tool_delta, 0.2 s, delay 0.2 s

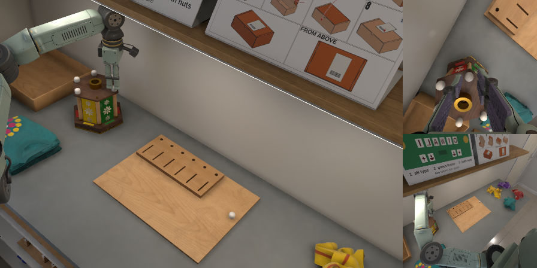R -228 837 1210, 0 100 0, -7 0 -100, 30. Base. Camera 1025, 6 66 75, 100 -9 0

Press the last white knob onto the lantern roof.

R554547500500500501506 B500500500
